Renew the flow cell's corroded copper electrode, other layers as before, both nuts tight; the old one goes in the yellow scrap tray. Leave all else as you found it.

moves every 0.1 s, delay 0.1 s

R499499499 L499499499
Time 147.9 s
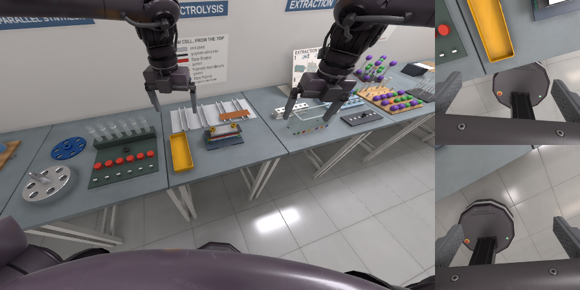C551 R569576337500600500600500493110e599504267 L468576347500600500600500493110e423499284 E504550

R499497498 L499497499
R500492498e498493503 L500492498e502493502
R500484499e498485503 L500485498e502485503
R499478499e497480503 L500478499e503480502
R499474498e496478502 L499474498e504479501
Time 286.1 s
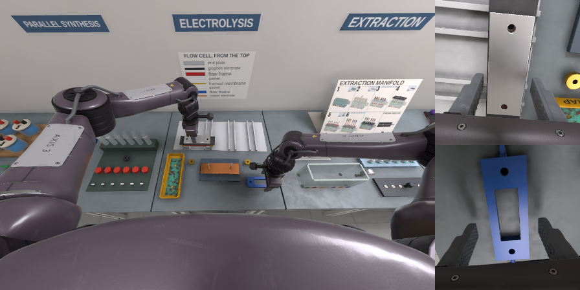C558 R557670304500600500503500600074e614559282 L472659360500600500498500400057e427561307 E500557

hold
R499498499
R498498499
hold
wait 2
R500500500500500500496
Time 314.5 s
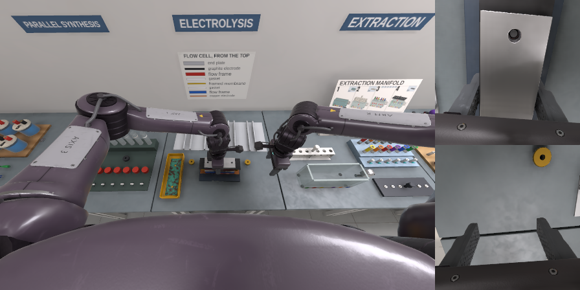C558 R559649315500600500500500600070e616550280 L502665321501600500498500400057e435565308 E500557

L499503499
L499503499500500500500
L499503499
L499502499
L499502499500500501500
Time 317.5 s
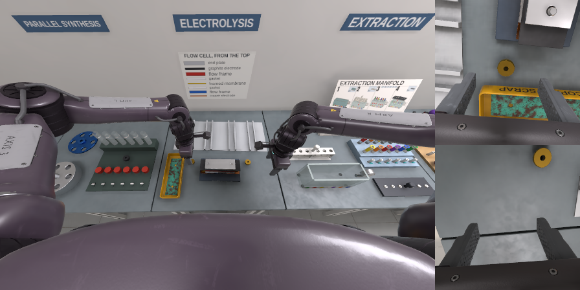C558 R559649315500600500500500600070e617550281 L469658332501600500500500400076e410554302 E500557

L498527499
L500516498
L500506499
hold
hold
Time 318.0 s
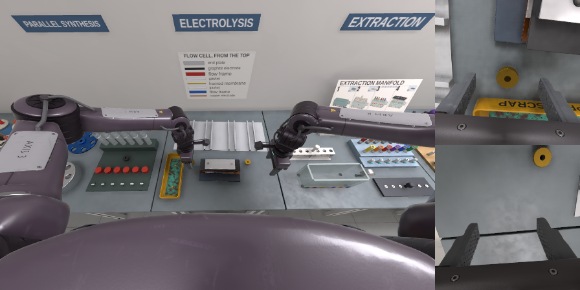C558 R559649315500600500500500600070e617550280 L468669332500600500500500400076e411561302 E500557

hold
hold
hold
L500499499
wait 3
L499500499500500500470
L499501499
L499503499
L500504499
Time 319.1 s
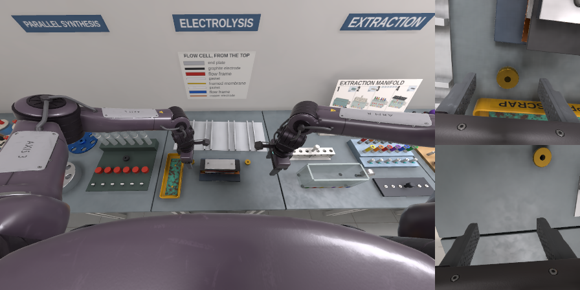C558 R559649315500600500500500600070e617550280 L468669332500600500500500400068e411561302 E500557

L500504499
L499504499
L499504499
L500504499
L500505499
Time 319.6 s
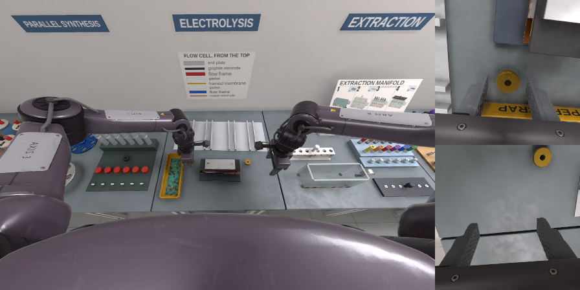C558 R559649315500600500500500600070e617550280 L468672332500600500500500400046e412563302 E500557

L500505499
L499504499
L499504499
L499503498
hold
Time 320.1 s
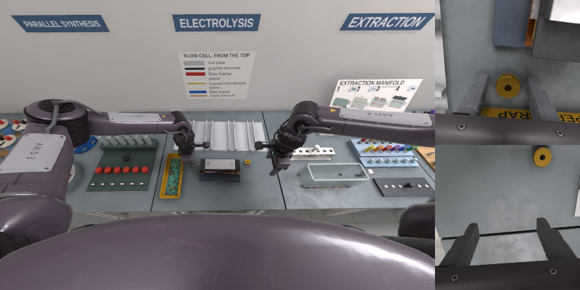C558 R559649315500600500500500600070e617550280 L468675332500600500500500400046e413565302 E500557

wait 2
L500499499500500500460
L500499500500500500460
L500499500500500500460
L499500499
L499500499500500500468
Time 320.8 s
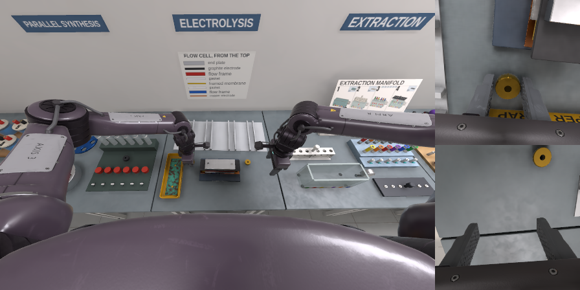C558 R559649315500600500500500600070e617550280 L468675332500600500500500400029e413565302 E500557

hold
hold
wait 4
L499490499
L499479499
L500466499
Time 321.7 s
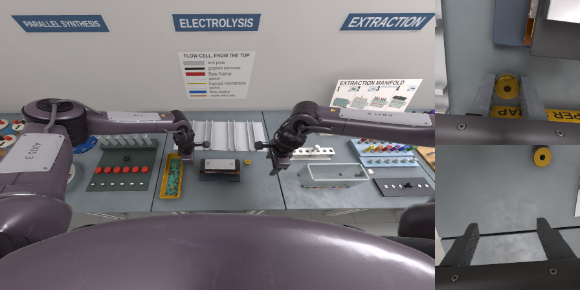C558 R559649315500600500500500600070e617550280 L468672332500600500500500400029e412564302 E500557

L501457497500498500500
L505457496500492500500e496479500
L509464495500485500500
L515475493500476500500
L520486490500468501500e513496507
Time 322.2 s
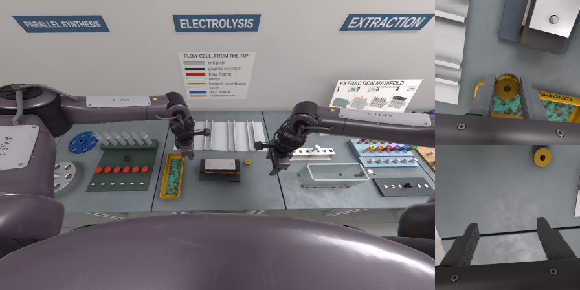C558 R559649315500600500500500600070e617550281 L471652331500600500517500402029e409555301 E500557

L523495488499464500500e518497509
L524498488500461500500e518502508
L524499488500460500500e519498508
L523500488500462500500e521502508
L519499490500467500500e515507505
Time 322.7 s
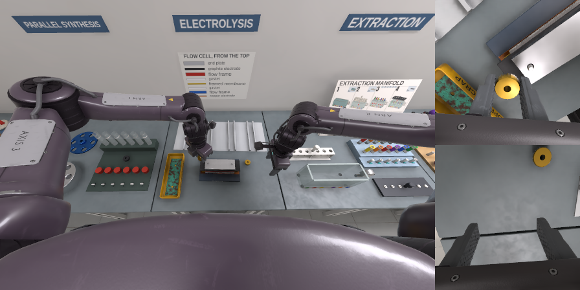C558 R559649315500600500500500600070e616550281 L484650325500600500578500437029e417554305 E500557

L515501492500474499500e510508503
L509505495500483499500
L504508497500491500500
L501506498
hold
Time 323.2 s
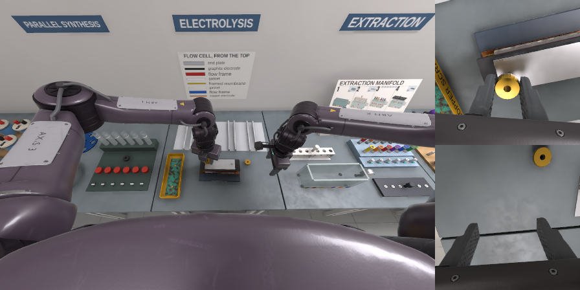C558 R559649315500600500500500600070e616550281 L490652322500600500595500468029e423557307 E500557

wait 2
L499500499
L498502499
L498503499500499500500
L499503499
L499504499
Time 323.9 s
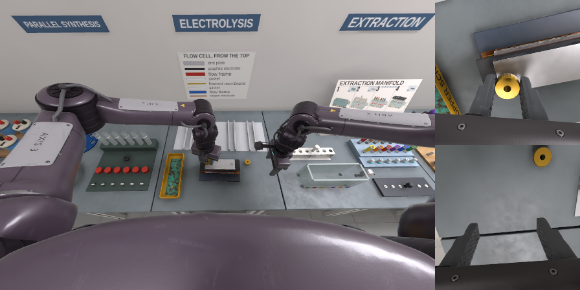C558 R559649315500600500500500600070e616550281 L490653322500600500595500468029e423558307 E500557

L499504499
L499503499
L499503499
L499499499
hold
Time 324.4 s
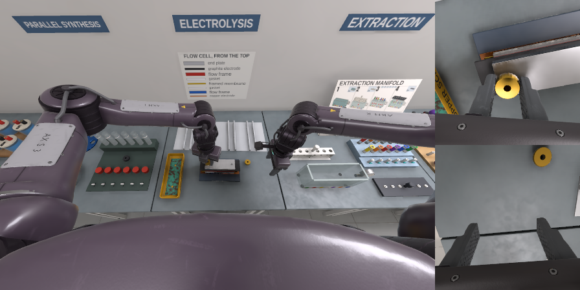C558 R559649315500600500500500600070e616550281 L490655322500600500595500469028e424559307 E500557

hold
hold
hold
hold
L499499499500504500500
L499499499500523500500
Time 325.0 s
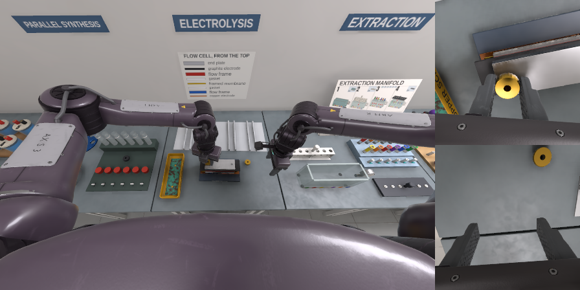C558 R559649315500600500500500600070e616550281 L490655322500600500595500469028e423559307 E500557

L499499499500544500500
L499499499500553500500e504487502
L498499499500554500500
L498499499500554500500e506485502
L498499499500554500500
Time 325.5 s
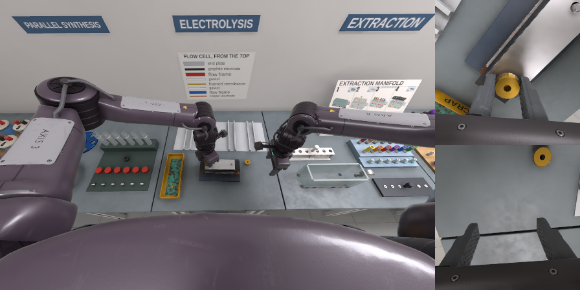C558 R559650315500600500500500600070e616550281 L490656322500600500547500412028e425555308 E500557

L498499499500554500500e506484502
L498499500500554500500
L498499500500554500500
L498499500500554500500e510485501
L498499500500554500500
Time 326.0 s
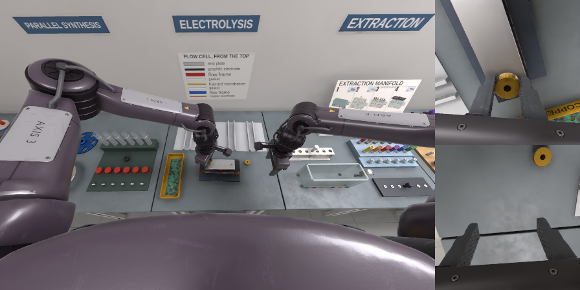C558 R559650315500600500500500600070e616550281 L490656322500600500447500415028e428547309 E500557

L498499500500554500500
L499499500500554500500e514485500
L499499500500554500500
L499499501500554500500e508491499
L499499501500554500500e504498500
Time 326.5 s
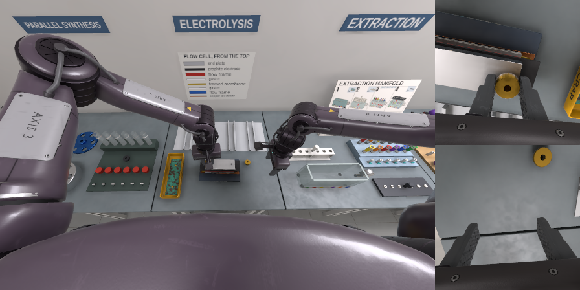C558 R559650315500600500500500600070e616550281 L490656322500600500400500502028e434538309 E500557

L499499501500554500500e502498500
L499500500500554500500e502499500
L499500500500554499500e500501500
L500500500500554499500e499503501
L500500500500554500500e500503501
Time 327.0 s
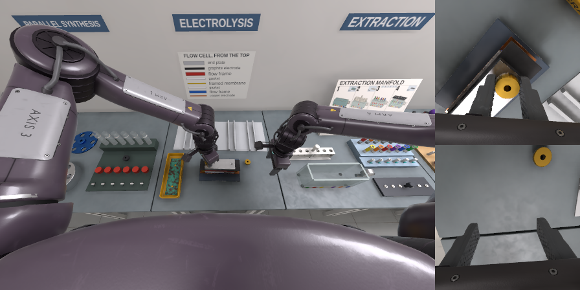C558 R559649315500600500500500600070e616550281 L490655322500600500451500587028e435536308 E500557

L500500500500553500500e502499500
L500500500500554499500e500501500
L500500500500554500500e501499500
L500500499500554500500e502499500
L500500499500550500500
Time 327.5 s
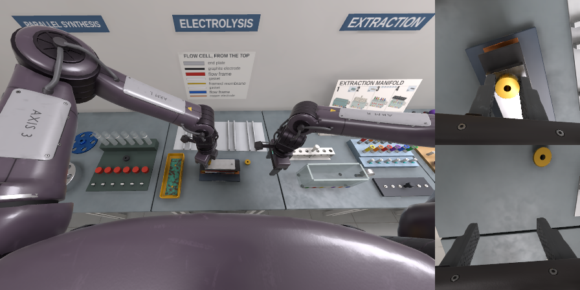C558 R559649315500600500500500600070e616550281 L490655322500600500550500587028e436536308 E500557

L500500499500531500500
L499499499500511500500
hold
hold
L499500499500500500510
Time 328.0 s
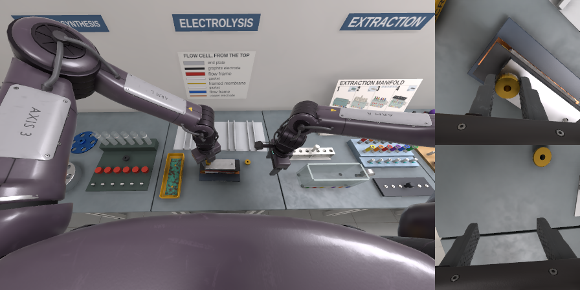C558 R559649315500600500500500600070e616550281 L490655322500600500585500553028e437534308 E500557

L499500499500500500509
hold
hold
L499499499500496500500
L499499499500477500500
L499499499500456500500
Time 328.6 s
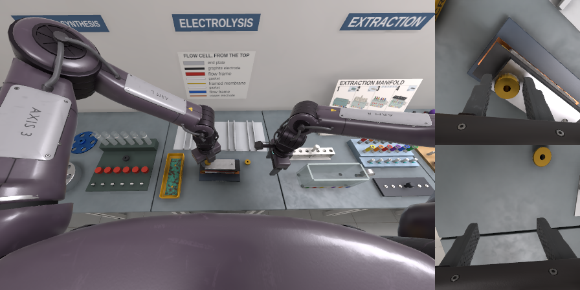C558 R559649315500600500500500600070e616550280 L490655322500600500583500555037e437534308 E500557

L499500499500447499500
L499500499500446500500
L499500498500447500500
L499499498500447500500
L499499499500446500500
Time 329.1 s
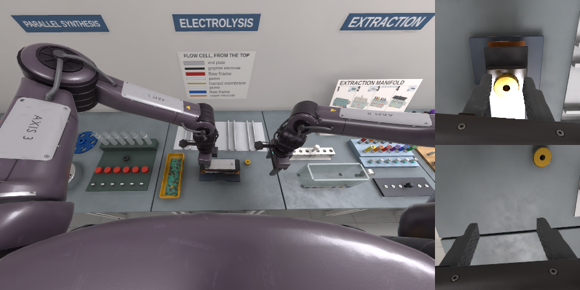C558 R559649315500600500500500600070e616550280 L490655322500600500504500600037e431543308 E500557

L499500499501446500500
L499500499501446500500
L499499499500446500500
L499499499500446500500e496513499
L500500499500447500500
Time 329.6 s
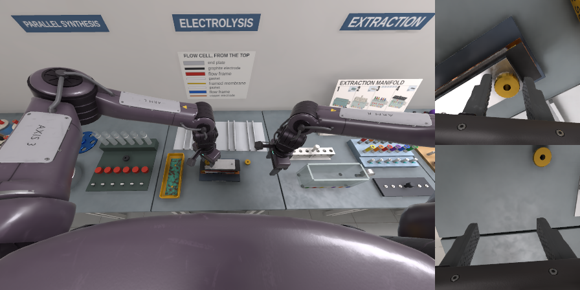C558 R559649315500600500500500600070e616550280 L490655322500600500416500554037e426552308 E500557

L499500498500446500500
L499499499500446500500
L499499499500446500500e498512498
L499500499500446500500e502503500
L499500499500446500500e503499501
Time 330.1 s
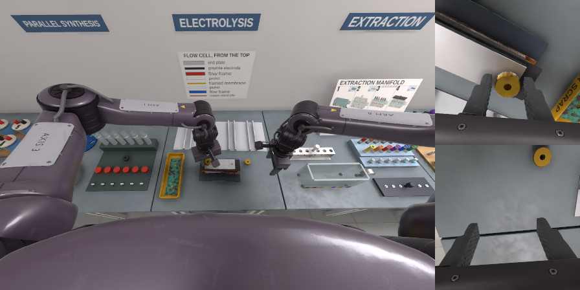C558 R559649315500600500500500600070e616550280 L490655322500600500411500455037e423559307 E500557

L499499499500446500500e503499501
L500499498500446500500e500500500
L499500499500446500500e501502500
L499500499500446500500e503500501
L499499499500446500500e500500500
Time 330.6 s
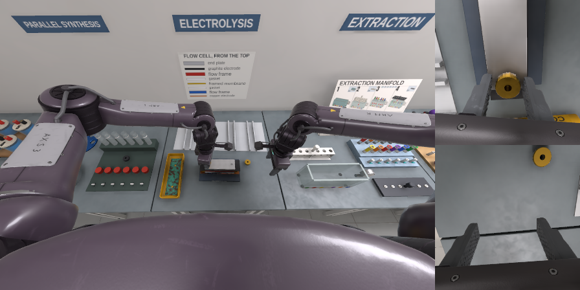C558 R559649315500600500500500600070e616550281 L490655322500600500493500400037e423559307 E500557

L499499498500446500500e500499500
L499499499500446500500
L499499499500446500500e503499501
L498500499500450500500
L499499499500469500500
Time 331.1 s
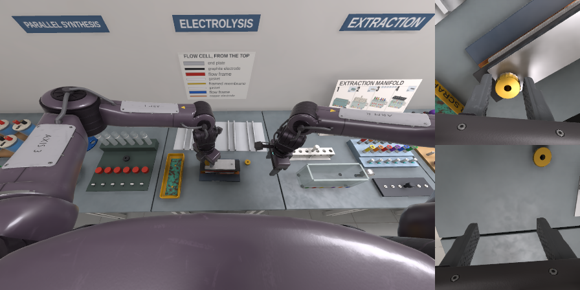C558 R559649315500600500500500600070e616550281 L490655322500600500583500444037e423559307 E500557

hold
hold
hold
L500500499500500500463
hold
L499499499
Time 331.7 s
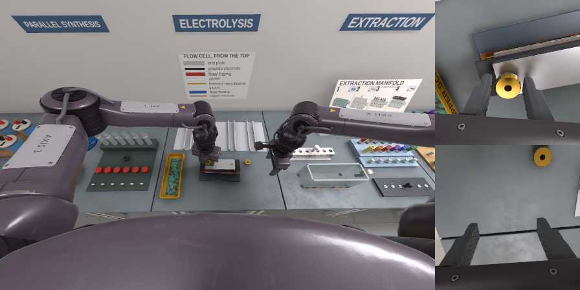C558 R559649315500600500500500600070e616550281 L490655322500600500595500468037e423561307 E500557

hold
hold
hold
L499499499501512500500e501494501
L499499499501534500500
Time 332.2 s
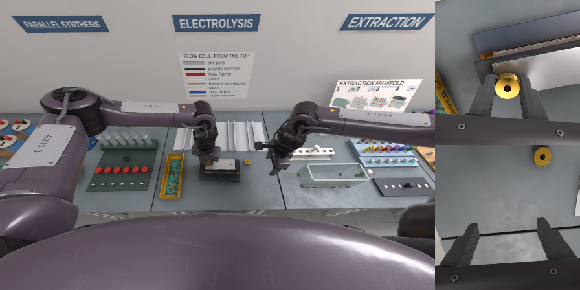C558 R559649315500600500500500600070e616550281 L490655322500600499595500468029e423561306 E500557

L499499499500550500500
L499499499500554500500e507487503
L499499499500554500500
L498499499500554500500e507485503
L498499499500554500500
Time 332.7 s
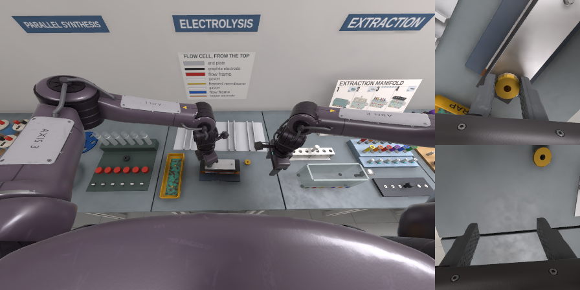C558 R559649315500600500500500600070e616550281 L490656322500600500537500407029e425554308 E500557

L498499500500554500500
L498499500500554500500e508484501
L498499500500554500500
L498499500500554500500
L499500500500553500500e511483501
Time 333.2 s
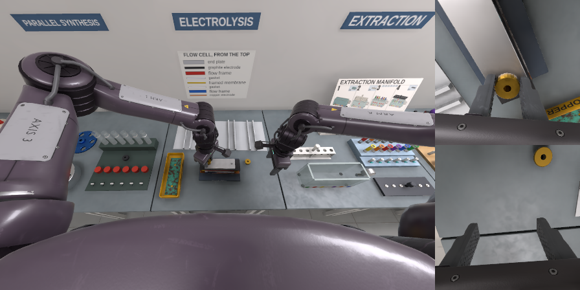C558 R559648315500600500500500600070e616549281 L490654322500600500439500421029e429544309 E500557

L499500500500554500500
L499500501501554500500
L499500501501554500500
L499500501501554500500e507493500
L499500501501554500500e502499500
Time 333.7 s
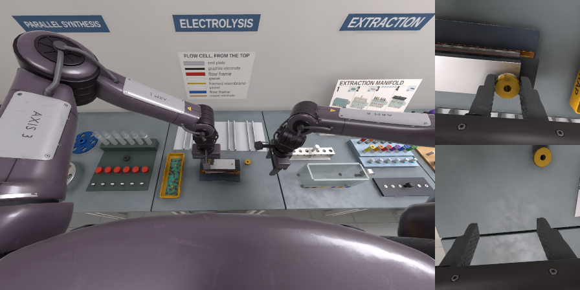C558 R559649315500600500500500600070e616550281 L490655322500600499401500512029e435537309 E500557

L499500501500554500500e500504501
L500500501500554500500e500503501
L500500501501554499500e500501500
L500500500501554499500e502500500
L500500500500554500500e501500500
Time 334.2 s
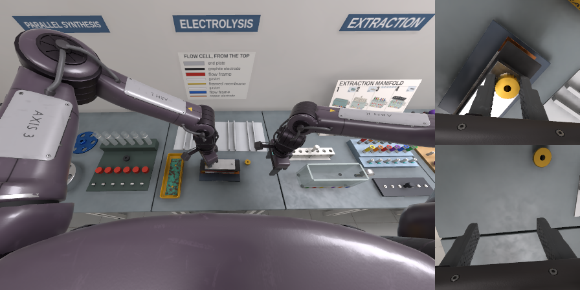C558 R559649315500600500500500600070e616550281 L490655322500600500469500595029e435537308 E500557

L500500500500554500500e501500500
L500500500500554499500e500500500
L500500500500554499500e499503501
L500500499500554500500
L500500499500542500500
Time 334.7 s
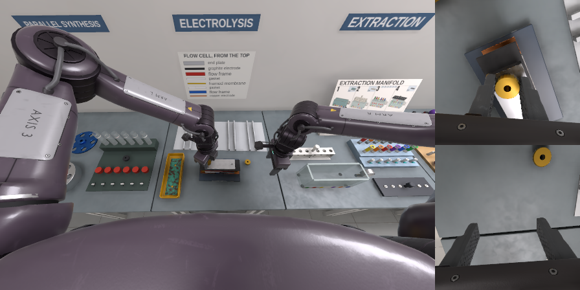C558 R559649315500600500500500600070e616550281 L490656322500600500558500581029e435537308 E500557

L500500499500520500500
hold
hold
L499499499500500500500
hold
hold
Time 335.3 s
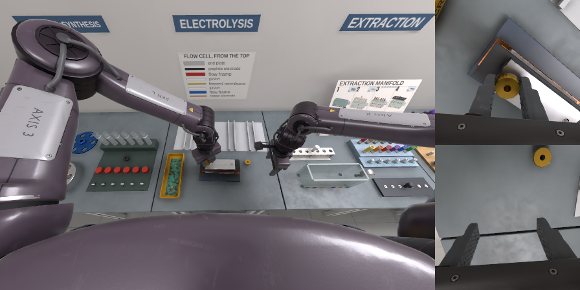C558 R559649315500600500500500600070e616550281 L490656322500600500585500553029e438534308 E500557

hold
L499499499500500500510
L499499499500500500508
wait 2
L499500499500498500500
L499500499500481500500
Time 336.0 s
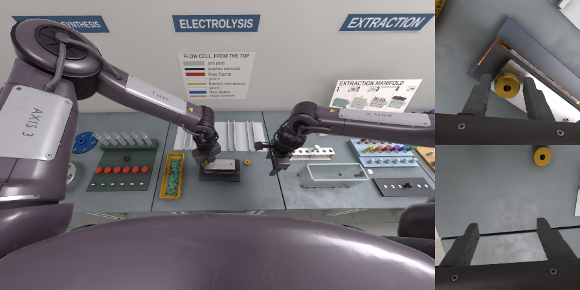C558 R559649315500600500500500600070e616550281 L490656322500600500585500553039e437534308 E500557

L499500499500459500500
L500500498500448499500
L499499499500446500500
L499499499500446500500
L499500499501446500500
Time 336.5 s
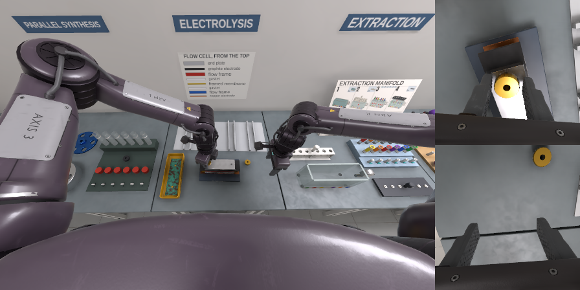C558 R559649315500600500500500600070e616550281 L490656322500600499528501596037e432541308 E500557

L499500498501446500500
L499499498500446500500e495515499
Re499500502 L499499499500446500500
L500499499500446500500
L500500499500446500500
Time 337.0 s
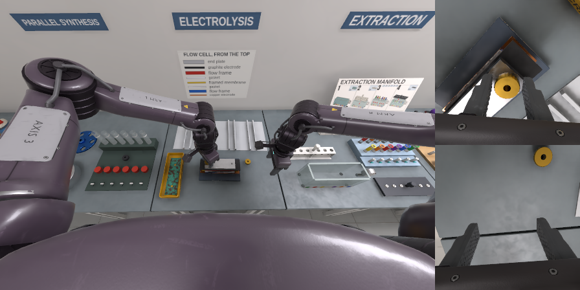C558 R559649315500600500500500600070e616550281 L490655322500600500424500565037e427550308 E500557

L498501498500447500500
L498499500501447500500
L499499499500446500500
L499499499500446500500
L499500499500446500500e497512498
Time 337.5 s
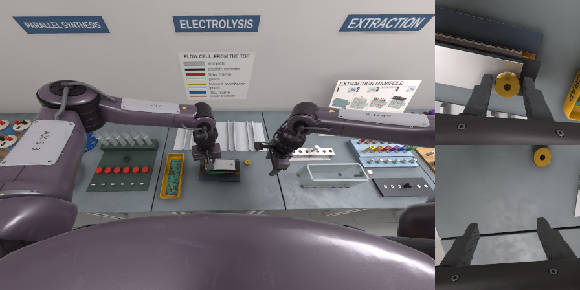C558 R559650315500600500500500600070e616550281 L490656322500600500402500478037e424558307 E500557

L500500498500446500500e500502500
L499499499500446500500e503499501
L500499499500446500500e502496501
L499500499500446500500
L499499499500446500500e501502500
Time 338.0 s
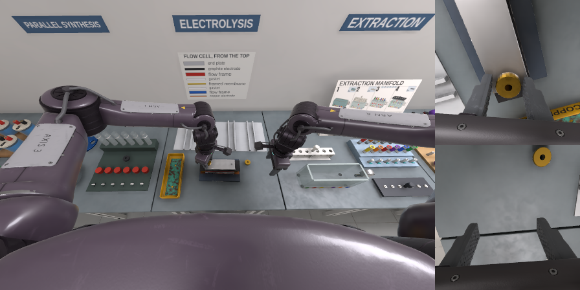C558 R559649315500600500500500600070e616550281 L490656322500600500469500405037e423559307 E500557

L499500499500446500500e503499501
L499499499500446500500e503500501
L499499498500446500500e501502500
L499499499500446500500
L499500499500448500500e498510498
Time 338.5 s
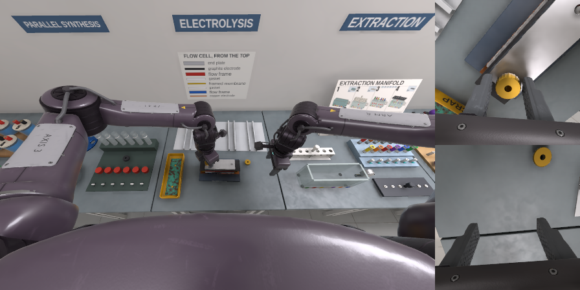C558 R559649315500600500500500600070e616550280 L490656322500600500566500425037e423560307 E500557

L499500498500465500500
L499499499500486500500
hold
hold
hold
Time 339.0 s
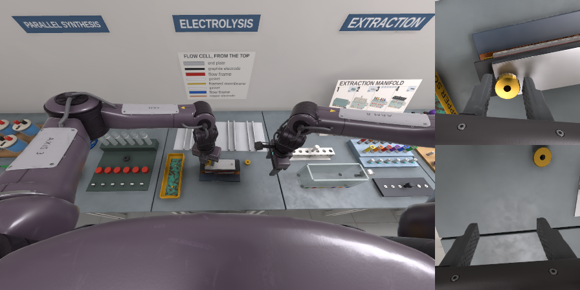C558 R559649315500600500500500600070e616550281 L490656322500600500595500469037e423563306 E500557

hold
hold
L498500499
hold
hold
L499499498500500500463
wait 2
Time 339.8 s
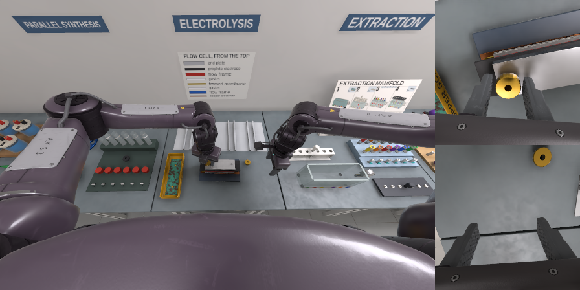C558 R559649315500600500500500600070e616550281 L490656322500600500595500468037e423563306 E500557

hold
hold
hold
L499500500501502500500
L499499500501519500500
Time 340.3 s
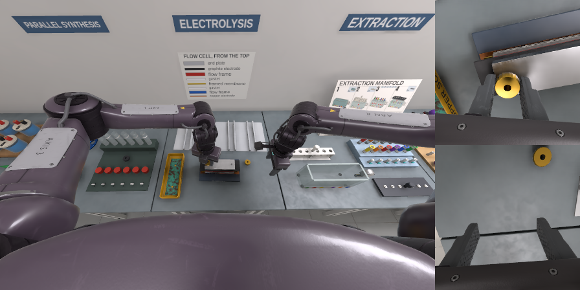C558 R559649315500600500500500600070e616550281 L490656322500600500595500468029e422563306 E500557

L499499500500540500500e504488503
L499499499500551500500
L499499499500554500500
L499499499500554500500
L499499499500554500500e507484503
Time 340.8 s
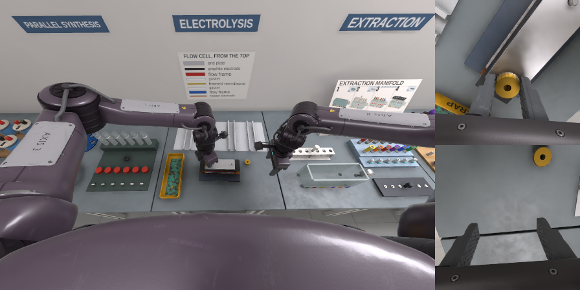C558 R559649315500600500500500600070e616550281 L490656322500600500541500409029e424558307 E500557

L499499499500554500500
L499499499500554500500
L499499499500554500500
L499499499500554500500e509484502
L499499499500554500500
